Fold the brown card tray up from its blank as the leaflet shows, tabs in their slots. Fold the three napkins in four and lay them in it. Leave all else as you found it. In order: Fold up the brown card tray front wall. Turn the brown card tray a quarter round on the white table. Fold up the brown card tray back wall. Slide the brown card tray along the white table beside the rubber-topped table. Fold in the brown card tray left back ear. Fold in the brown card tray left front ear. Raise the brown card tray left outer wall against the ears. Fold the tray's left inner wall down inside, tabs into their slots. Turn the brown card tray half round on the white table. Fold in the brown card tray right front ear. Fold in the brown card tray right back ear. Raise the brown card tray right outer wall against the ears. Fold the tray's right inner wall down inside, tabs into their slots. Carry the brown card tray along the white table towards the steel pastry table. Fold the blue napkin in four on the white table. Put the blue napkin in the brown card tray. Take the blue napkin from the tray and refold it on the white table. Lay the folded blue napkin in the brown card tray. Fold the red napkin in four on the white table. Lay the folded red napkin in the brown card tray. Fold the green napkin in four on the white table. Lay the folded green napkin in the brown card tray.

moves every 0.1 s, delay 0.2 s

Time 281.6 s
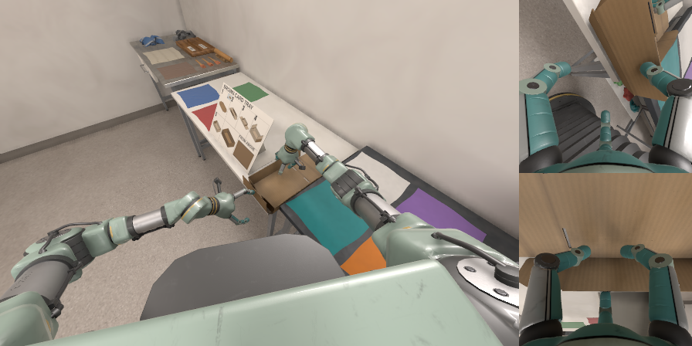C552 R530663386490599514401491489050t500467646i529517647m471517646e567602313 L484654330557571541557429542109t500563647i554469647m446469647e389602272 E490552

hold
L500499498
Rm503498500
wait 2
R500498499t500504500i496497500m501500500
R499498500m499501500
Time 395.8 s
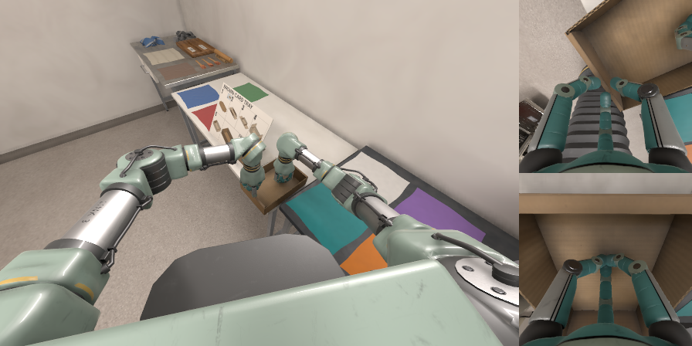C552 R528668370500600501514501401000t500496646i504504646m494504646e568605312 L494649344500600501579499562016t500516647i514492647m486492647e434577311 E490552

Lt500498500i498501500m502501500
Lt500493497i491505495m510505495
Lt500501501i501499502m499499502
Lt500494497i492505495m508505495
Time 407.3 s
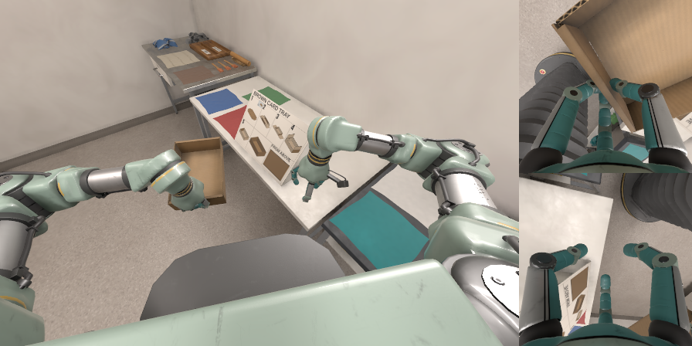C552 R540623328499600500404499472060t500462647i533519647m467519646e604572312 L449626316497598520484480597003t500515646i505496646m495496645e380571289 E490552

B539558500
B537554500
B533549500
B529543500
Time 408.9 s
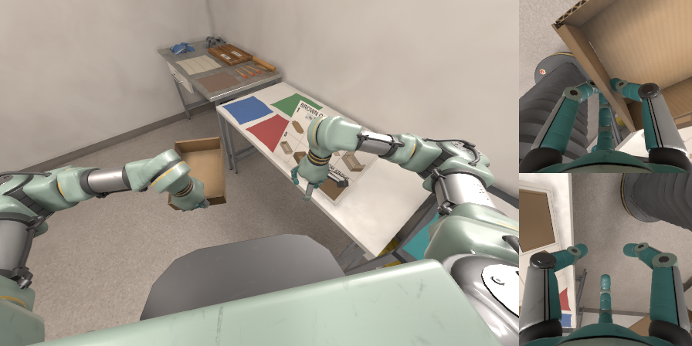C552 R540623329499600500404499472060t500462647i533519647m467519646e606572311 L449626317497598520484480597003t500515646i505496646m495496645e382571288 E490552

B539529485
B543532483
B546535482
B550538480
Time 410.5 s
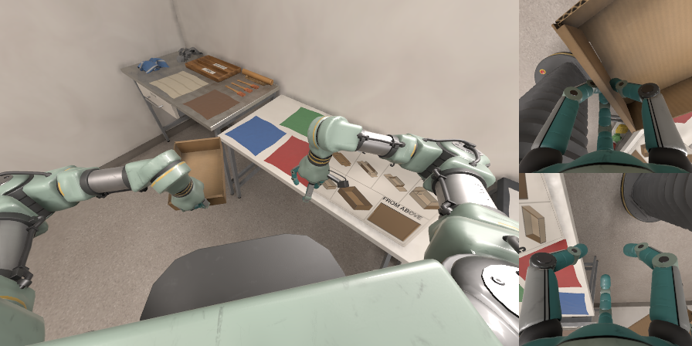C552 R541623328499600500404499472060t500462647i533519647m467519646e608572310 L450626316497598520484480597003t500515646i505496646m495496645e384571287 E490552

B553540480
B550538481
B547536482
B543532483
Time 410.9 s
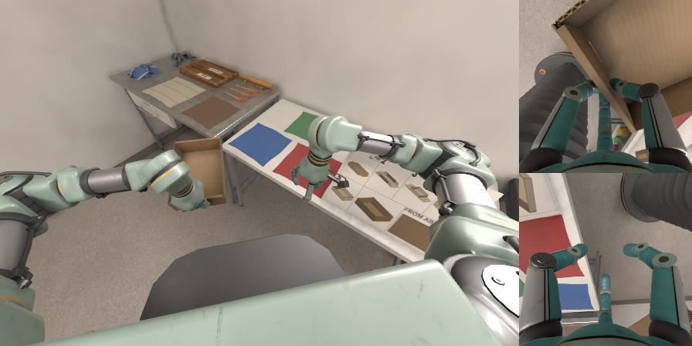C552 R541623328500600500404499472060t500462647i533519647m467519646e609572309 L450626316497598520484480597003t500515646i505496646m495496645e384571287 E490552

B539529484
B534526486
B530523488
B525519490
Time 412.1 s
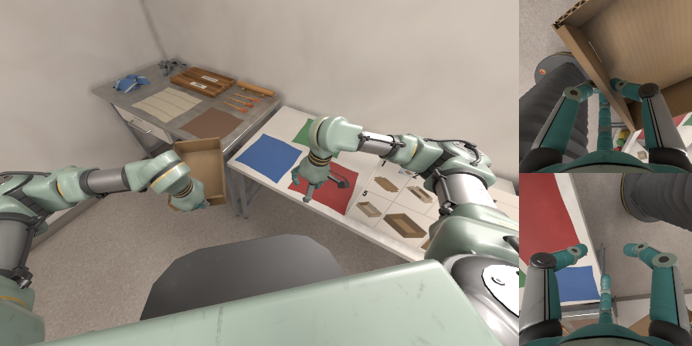C552 R541623328499600500404499472060t500462647i533519647m467519646e608572309 L450626316497598520484480597003t500515646i505496646m495496645e383571287 E490552

B536533455
B542539447
B547543441
B551546436
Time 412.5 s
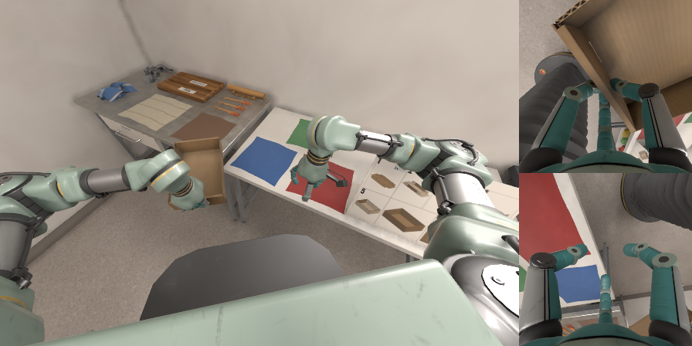C552 R539623329499600500404499472060t500462647i533519647m467519646e606572312 L449626317497598520484480597003t500515646i505496646m495496645e382571288 E490552

B554548433
B556549431
B555548431
B553547434
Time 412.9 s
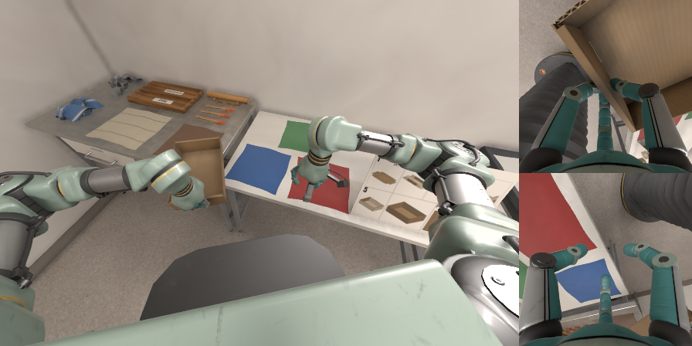C552 R541623329499600500404499472060t500462647i533519647m467519646e608572310 L450626317497598520484480597003t500515646i505496646m495496645e384571288 E490552

B550544438
B545541444
B539535450
B532529459
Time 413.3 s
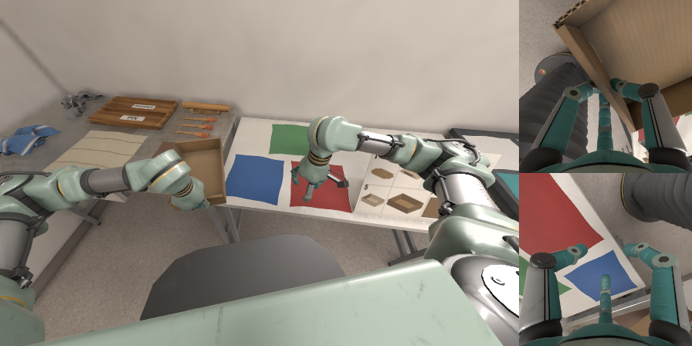C552 R541623328500600500404499472060t500462647i533519647m467519646e609572309 L450627316498598520484480597003t500515646i505496646m495496645e384571287 E490552

B524522469
B516515480
B508508490
B507504494
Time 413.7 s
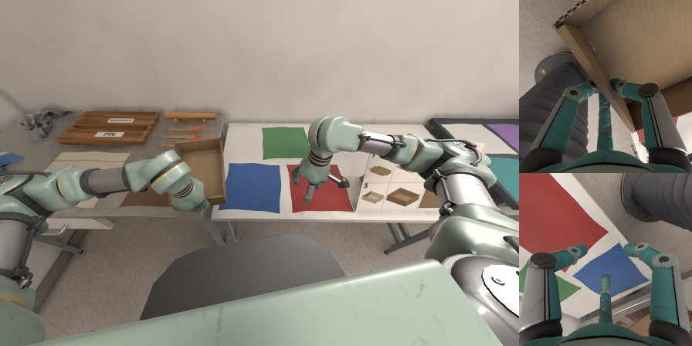C552 R541623327500600500404500472060t500462647i533519647m467519646e610572308 L450626315498598520484480597003t500515646i505496646m495496645e385571286 E490552

B514504490
B527508481
B539511474
B546513470
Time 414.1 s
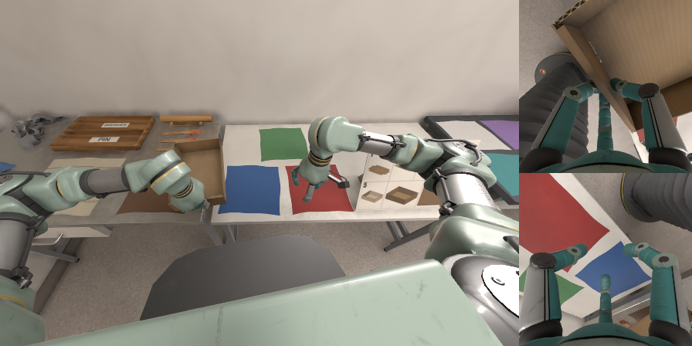C552 R541623328499600500404499472060t500462647i533519647m467519646e608572311 L450626316497598520484479597003t500515646i505496646m495496645e383571289 E490552

R496500504499500499500 B547514469
R499499500 B544513470
B536511475
B526507482
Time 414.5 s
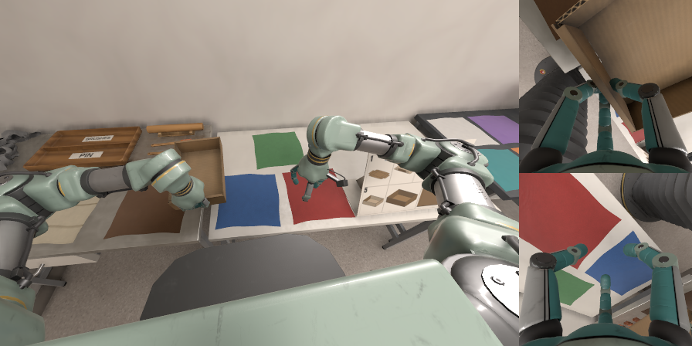C552 R540623329500600499404499472060t500462647i533519647m467519646e608572309 L450627317497598520484480597003t500515646i505496646m495496645e384571287 E490552

B512504491
hold
hold
hold
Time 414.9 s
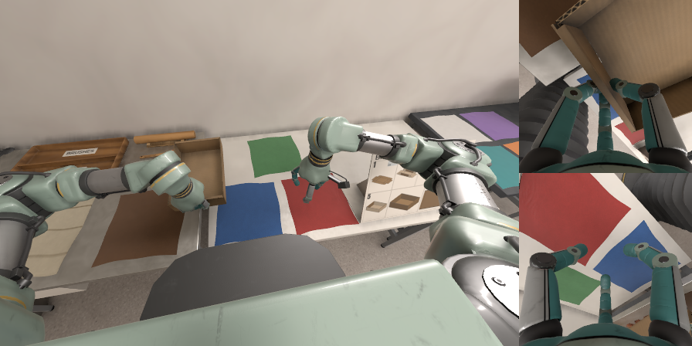C552 R541623326500600499404500472060t500462647i533519647m467519646e609571308 L450626314497598520484480597003t500515646i505496646m495496645e384570285 E490552

hold
hold
hold
hold
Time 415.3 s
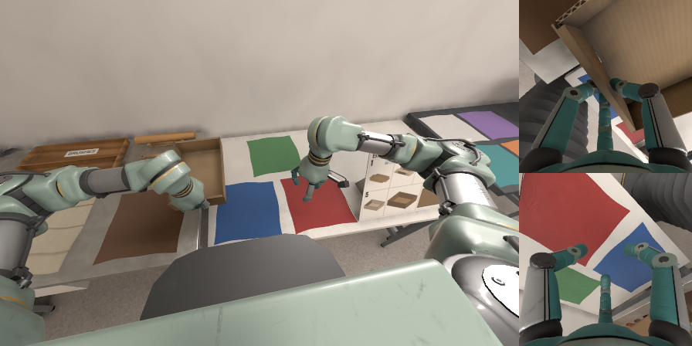C552 R541623328500600500404500472060t500462647i533519647m467519646e608572311 L450626316497598520484480597003t500515646i505496646m495496645e383571288 E490552

hold
hold
hold
hold
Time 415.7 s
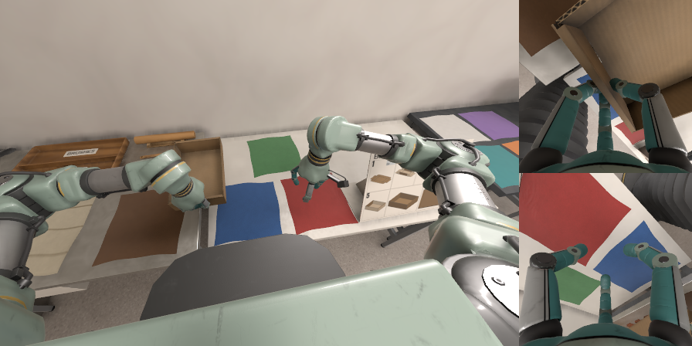C552 R541623328500600499404500472060t500462647i533519647m467519646e608572309 L450626316497598520484480597003t500515646i505496646m495496645e384571287 E490552

hold
E505502
E520510
E537518
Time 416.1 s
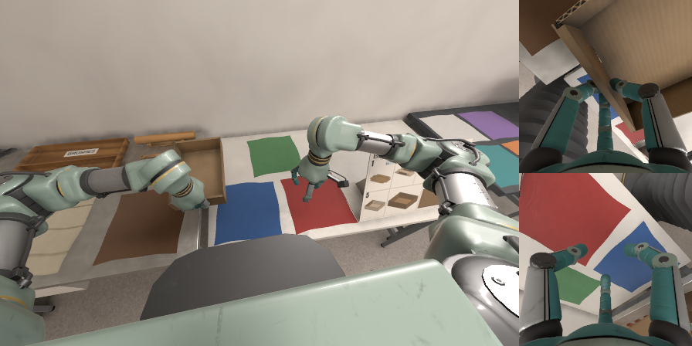C552 R541623328500600499404500472060t500462647i533519647m467519646e608572310 L450626316497598520484480597003t500515646i505496646m495496645e383571287 E490552

E544522
E534517
Li470519470
Lm529519471
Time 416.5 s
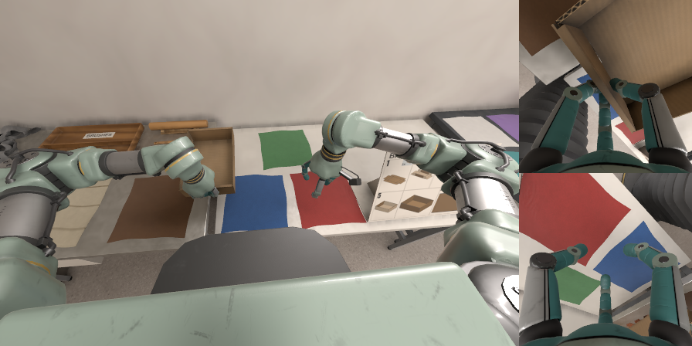C555 R551622324500600499402500483060t500462647i533519647m467519646e616571299 L459625322499598520494480598003t500515646i505496646m495496645e390570300 E496555

Li471519470m528519471
Li472519470
Lm527519471
Li473519471m526519472
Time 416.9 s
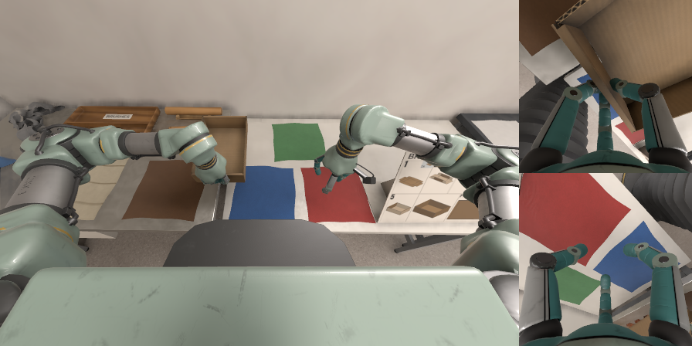C557 R557621321500600499401500489060t500462647i533519647m467519646e620570291 L465625325501598520501480598003t500515646i505496646m495496645e395569308 E500557

R497499498t500504500i496498500m503498500 L501499501i472519471m527519472
R489503497500501500500t500505499i494497499m505497499 L508503512
R479506495500502500500t500514496i482490494m518490494 L515507525i471519471m528519472
R471509494500503500500t500504499i495497499m505497499 L521510535e524499515
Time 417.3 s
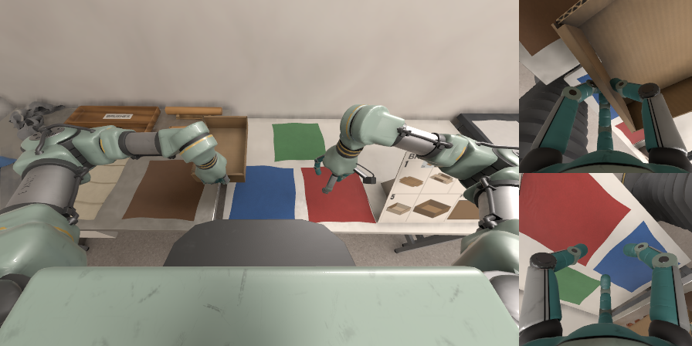C557 R557621321500600499401500489059t500463647i532519647m468519646e620570291 L466625325501598520501480598003t500515646i505496645m495496645e395569308 E500557

R468510494500504500500t500512497i486492495m514492496 L522510539i470519471e527495517
R468510494501504500500t500494502i508505503m492505503 L522510539m529519472e528497516
R468510494500504500500 L522510539
R469510493500504500500m490506503 L523510538
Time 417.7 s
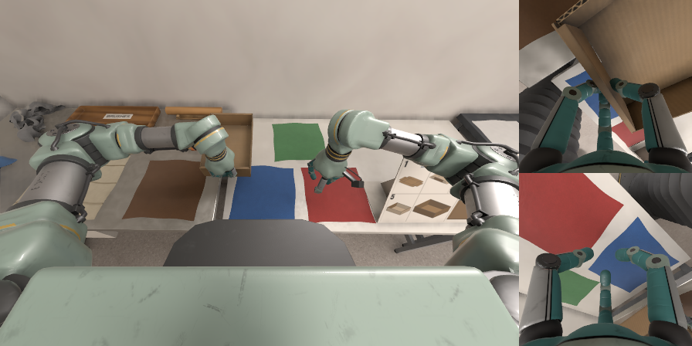C557 R551624320500600499400500492036t500472644i522513644m478513644e615572296 L470627333501598520501480598003t500515646i505496645m495496645e402569312 E500557

R468510493500504500500 L523510538
R468510493501504500500 L523510538i469519471m530519472
R468510494501504500500 L522510538
R469509494500504500500e472513513 L521512536
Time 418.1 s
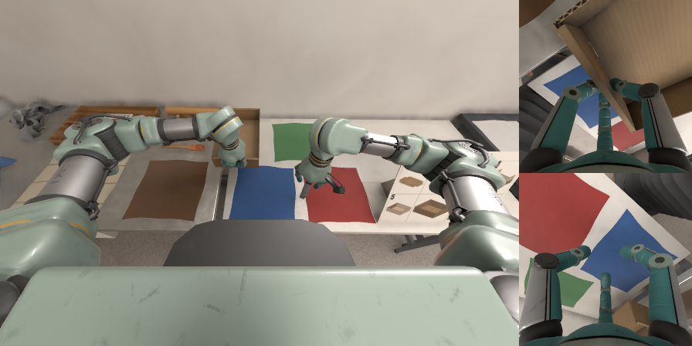C557 R539628318500600499400500497050t500467646i528517646m472517646e607575302 L479632347501598520501480598003t500515646i505496645m495495645e411570316 E500557

R469509494500504500500 L519514533
R469510493500503500500 L515518528501501500500
R468510493501504500500 L511521524e526508504
R468510493 L508524519e523508503
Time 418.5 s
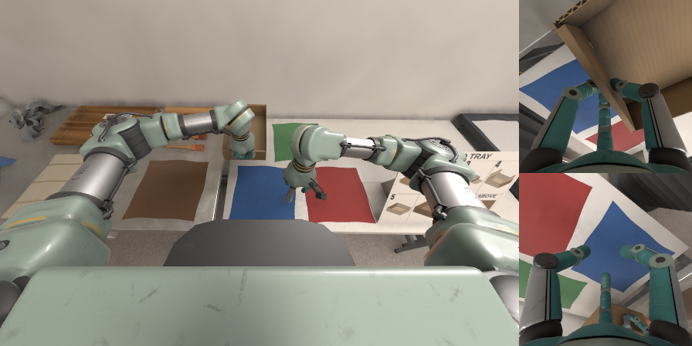C557 R529632316500600500400500501051t500466646i529517646m471517646e598579307 L486636360501598519501481598003t500515646i505496646m496495645e422572319 E500557

R468510494500504500500 L506527516e521510501
R469510494500504500500 L505528514
R471509494500504500500 L504529513
R479506495 L504528514
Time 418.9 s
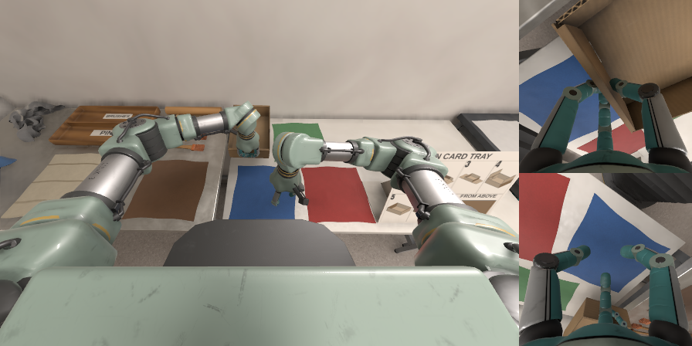C557 R519635315500600500400500505051t500466646i529517646m471517646e588582310 L490644367501598520502480598003t500515646i505496646m496495645e430574320 E500557

L504527512
L503518509
hold
hold
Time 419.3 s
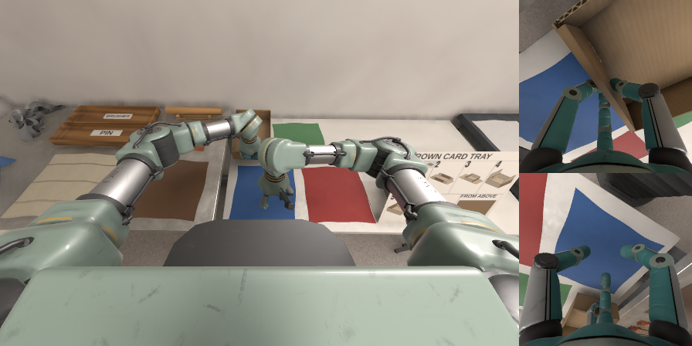C557 R511638313501600500400501509051t500466646i529517646m471517646e580584312 L492654372501598520502480598003t500515646i505496646m496495645e436580319 E500557

hold
hold
L499498498
hold
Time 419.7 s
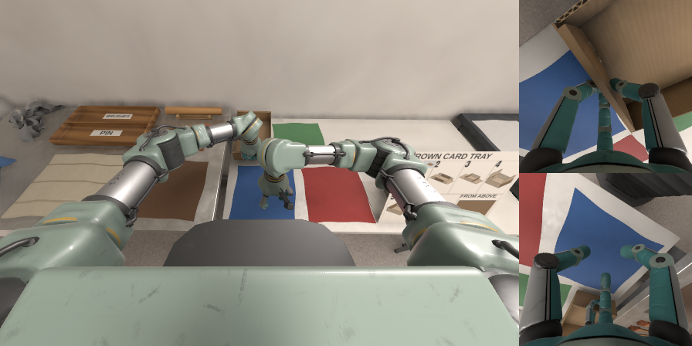C557 R511638313500600500400500509051t500466646i529517646m471517646e580584312 L492657373501598520502480598003t500515646i505496646m496495645e438581318 E500557

hold
R501499500
hold
hold
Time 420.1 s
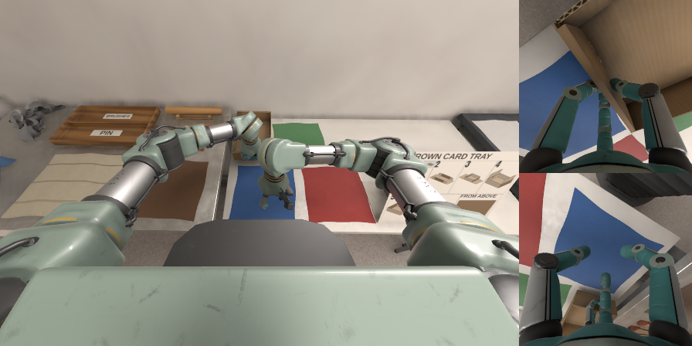C557 R511638313500600500400500509051t500466646i529517646m471517646e580584312 L492657373501598520502480598003t500515646i505496646m496495645e438581318 E500557

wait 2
L500499502
L500500504
L500501506500500500500
L500501505
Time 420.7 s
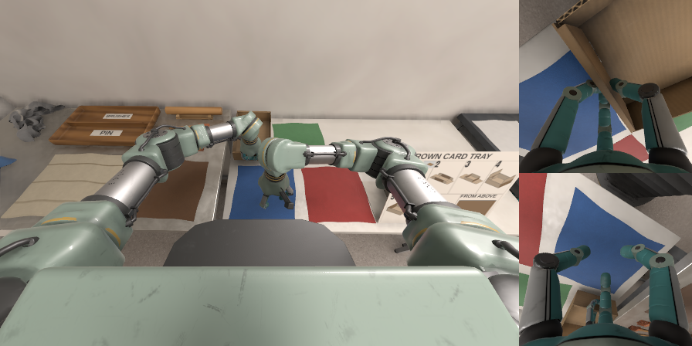C557 R511638314500600500400500509051t500466646i529517646m471517646e580584312 L492657373501598520502480598003t500515646i505496646m496495645e438581318 E500557

L500501505
L500501505
L499501505
L500502503
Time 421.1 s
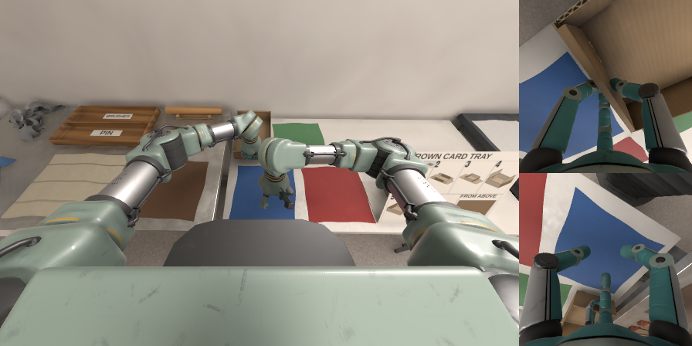C557 R511638314500600500400500509051t500466646i529517646m471517646e580584312 L492658376501598519502481598003t500515646i505496646m496495645e440581319 E500557

L500503501
L500504499
L499504498
L499504498500499500500
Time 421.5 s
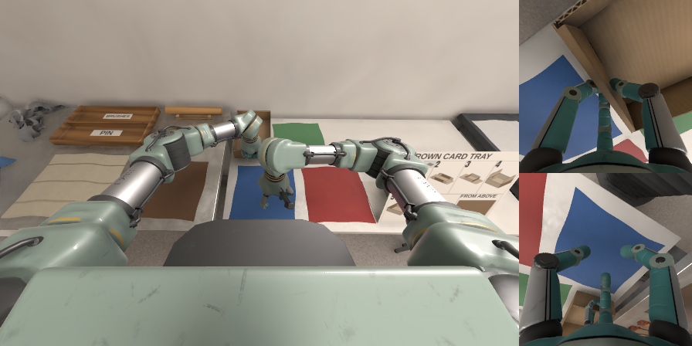C557 R511638314500600500400500509051t500466646i529517646m471517646e580584312 L492659377501598520502480598003t500515646i505496646m496495645e442582318 E500557

L500503498
L500502499
L500498498
hold
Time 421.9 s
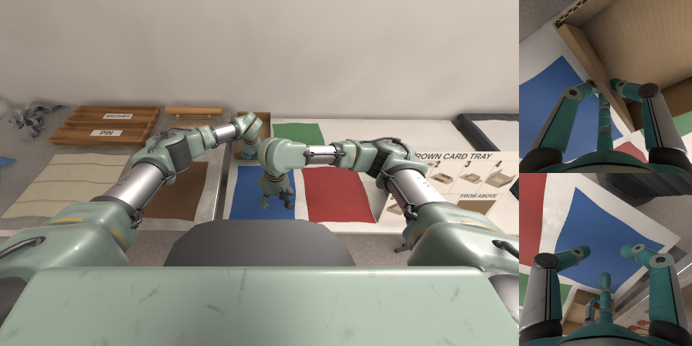C557 R511638314500600500400500509051t500466646i529517646m471517646e580584312 L492661377501598519501481598003t500515646i505496646m496495645e443583318 E500557

L499498499
hold
L499498499
hold
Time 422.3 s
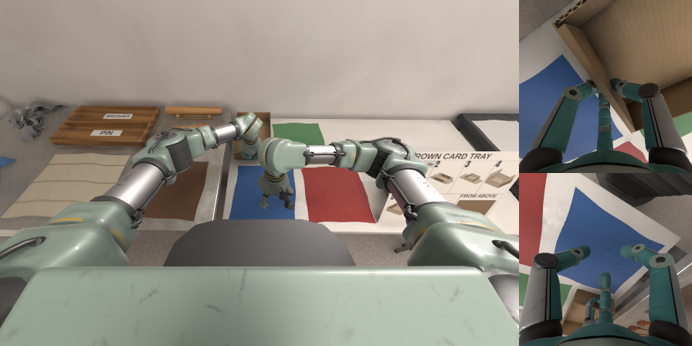C557 R511638314500600500400500509051t500466646i529517646m471517646e580584312 L492661377501598519501481598003t500515646i505496646m496495645e443583318 E500557

Lt500476486i471518474m527518475
Lt500489495i486509491m514509491
Lt500501500i501500500m500500501
Lt500502500i501499500m499499500
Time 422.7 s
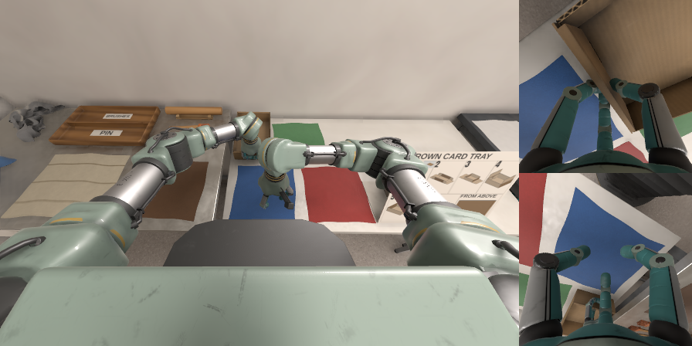C557 R511638314500600500400500509051t500466646i529517646m471517646e580584312 L492661377501598519501481598003t500515646i505496646m496495645e443583318 E500557

Lt500502499i502498499m498499499
Lt500502499i502498499m497498499
Lt500506500i509495500m490495500
Lt500506500m490496501
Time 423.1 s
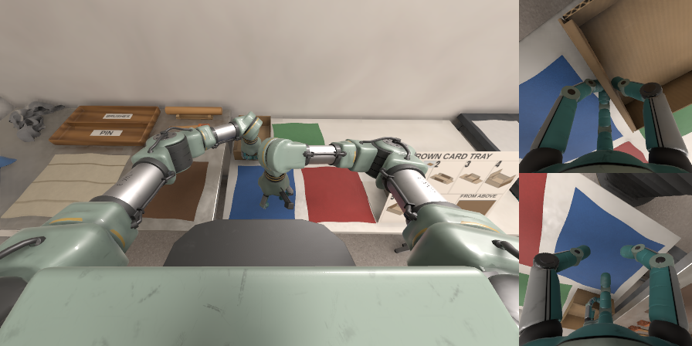C557 R511638314500600500400500509051t500466646i529517646m471517646e580584312 L492661377501598519501481598009t500519646i508494646m494494646e443583318 E500557

Lt500503501i508497501m491497502
Lt500498500m495499501
Lt500496500
L500499498t500497500
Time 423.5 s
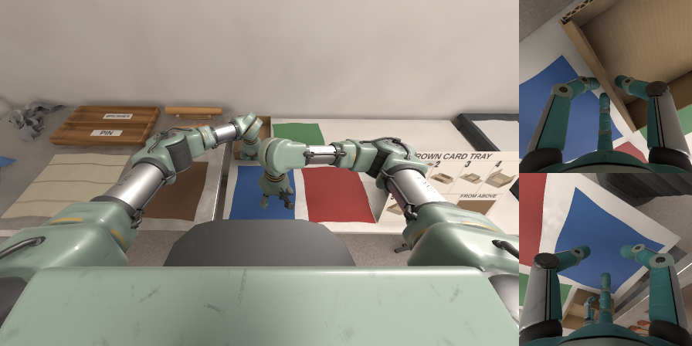C557 R511638314500600500400500509051t500466646i529517646m471517646e580584312 L492661377501598519501481598025t500525646i516490646m484490646e443583318 E500557

hold
L500499497
Lt500502500i502499500m498499500
L499498497t500505500i505497500m495497500
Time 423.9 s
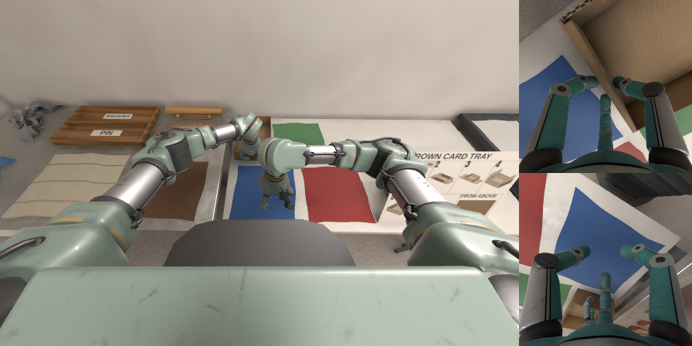C557 R511638314500600500400500509051t500466646i529517646m471517646e580584312 L492661377501598519501481598025t500521646i518490647m482490646e443583318 E500557

L499497497t500502500i502499500m498499500
L499489496t500505500i505497500m495497500
L500478496
L500468496
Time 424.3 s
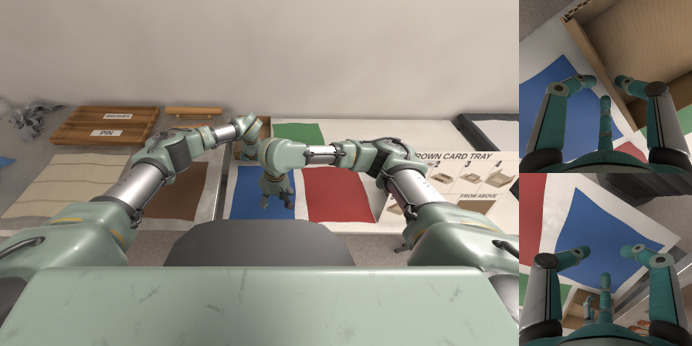C557 R511638314500600500400500509051t500466646i529517646m471517646e580584312 L492661377501598519501481598032t500524646i521488647m479488646e443583318 E500557

L500464495
L499471495
hold
hold
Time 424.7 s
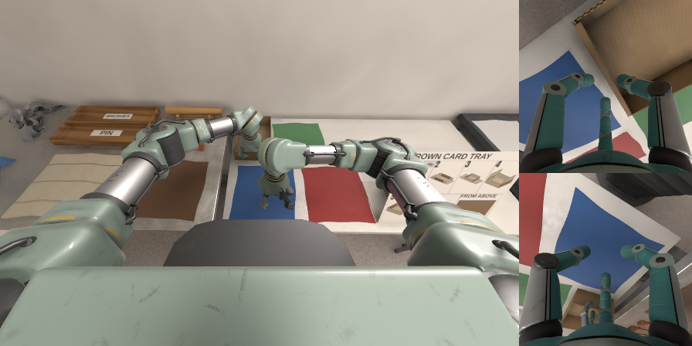C557 R511638314500600500400500509051t500466646i529517646m471517646e580584312 L492651376501598520501480598040t500528646i524486647m476486647e439578320 E500557

hold
L500498499
hold
hold
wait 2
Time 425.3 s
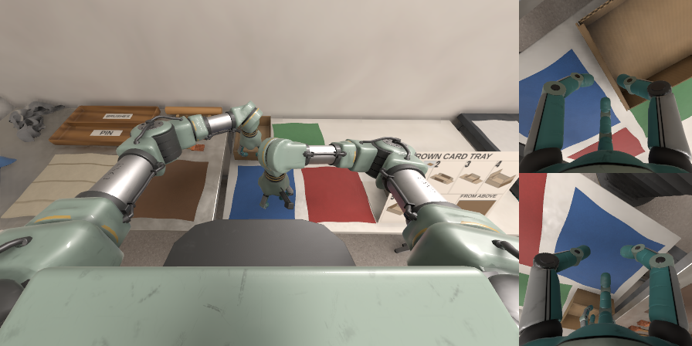C557 R511638314500600500400500509051t500466646i529517646m471517646e580584312 L492649375501598519501481598040t500528646i524486647m476486647e438576320 E500557

L500498499
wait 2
R499501498 L503497496499507501500t500506500i505497500m495497500
R497502498 L505495494499515502500
R496504497 L507493492498521502500
R496504497 L507492491498523502500
R496505497 L506492491498522502500
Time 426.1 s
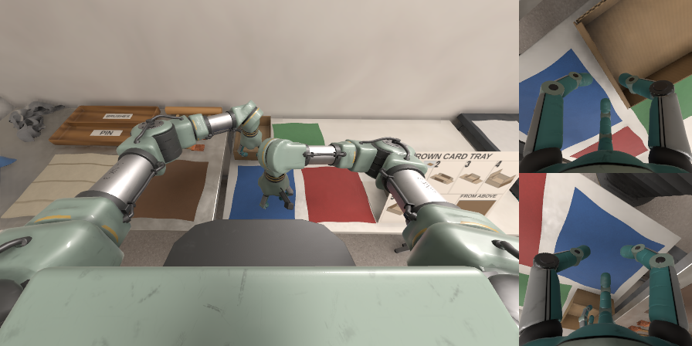C557 R511639314500600500400500509051t500466646i529517646m471517646e580584312 L493648375501598519507481598047t500532646i527484647m473484647e438575321 E500557

R496505497 L506492491498522502500
R496505498 L507493491498522502500
R496504498 L507493492498523502500
R496504498 L508493491498523502500
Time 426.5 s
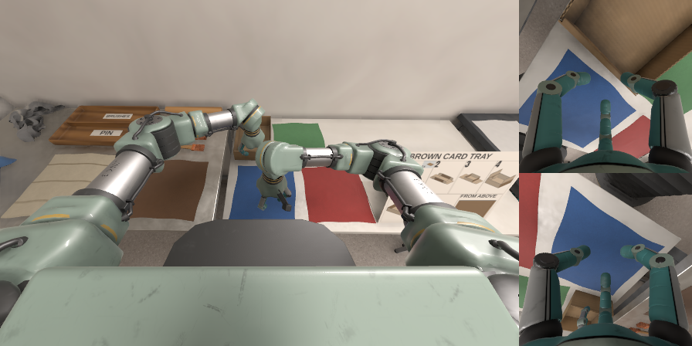C557 R510641313500600500400500509051t500466646i529517646m471517646e579586312 L495646372503599516532484593051t500534646i529483647m471483647e438573322 E500557

R496504497 L507492491498523502500
R496505497 L507492491498522503500
R496505497 L507492491498522503500
R496505497 L507494492498522502500
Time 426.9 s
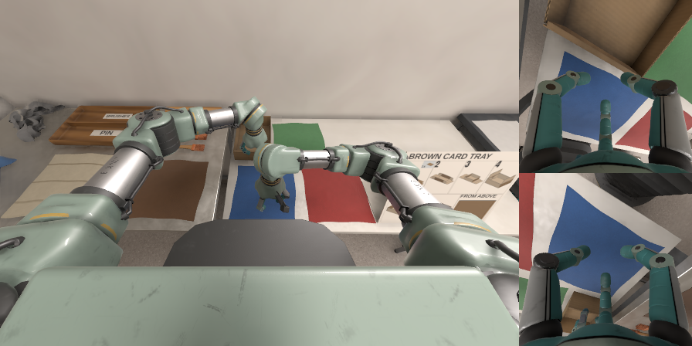C557 R508642313500600500400500509051t500466646i529517646m471517646e578587311 L497645370504599513553487584051t500534646i529483647m471483647e439570322 E500557

R496504497 L507496492498522502500
R496504497 L507498492498522502500
R496504498 L507501492498522502500
R496505498 L507504492498522502500
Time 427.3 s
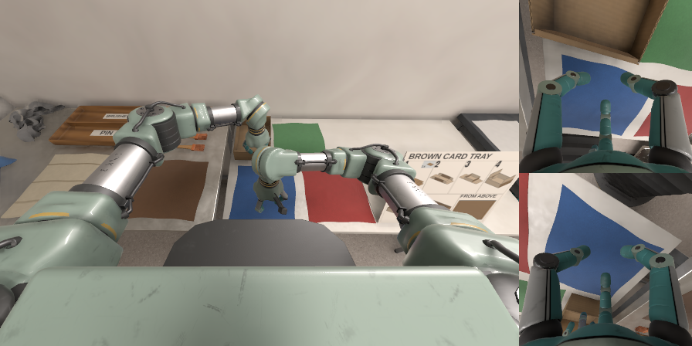C557 R507644312500600500400500509051t500466646i529517646m471517646e576589311 L500643367504599510575490566051t500534646i529483647m471483647e440567323 E500557

R496505498 L507506493498522502500
R496505498 L507507493498521502500
R496504497 L506507493498521502500
R496504497 L506507493498521502500
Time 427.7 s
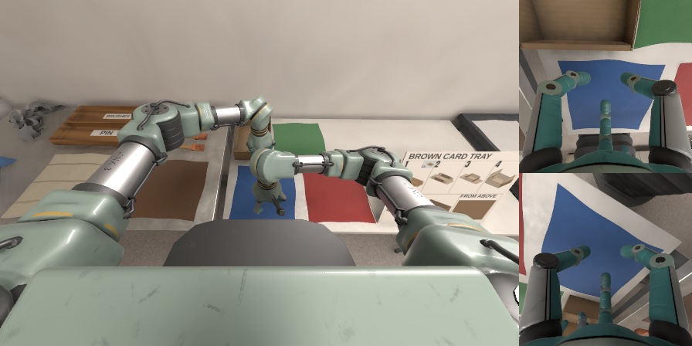C557 R506646312500600500400500509051t500466646i529517646m471517646e575591310 L503644365504600506589494545051t500534646i529483647m471483647e443567323 E500557

R496504497 L507507493498521502500
R496504498 L507507493498521502500
R496504498 L507508493498522502500
R496504498 L507507493498522502500
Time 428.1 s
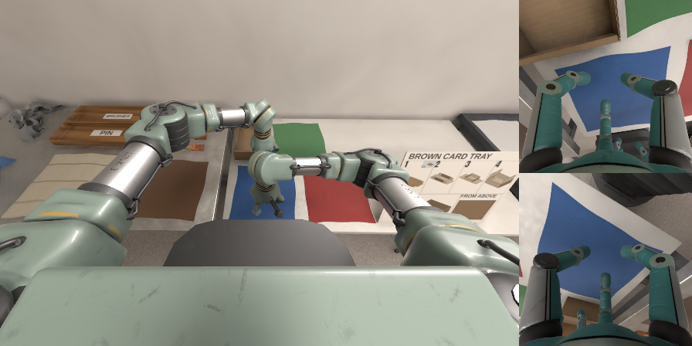C557 R505648311500600500400500509051t500466646i529517646m471517646e574592310 L505647363503600503597497522051t500534646i529483647m471483647e447567323 E500557

R497504497 L506507494498520502500
R498503498 L504504495499514502500
L502502496
hold
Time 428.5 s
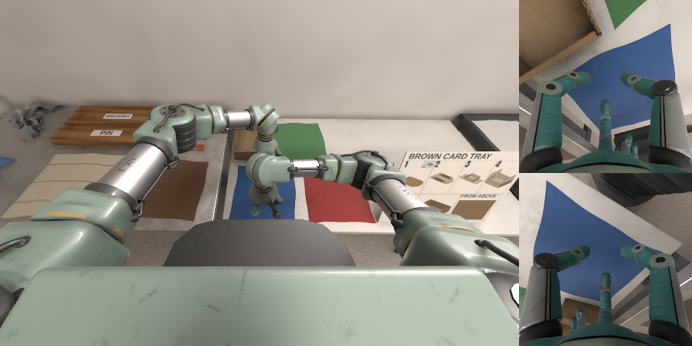C557 R503650311500600500400500509051t500466646i529517646m471517646e573593309 L507650361501600500600499498051t500534646i529483647m471483647e451568323 E500557

hold
hold
R497509499e499513492 L498508499
R495518499500500501500 L496518500
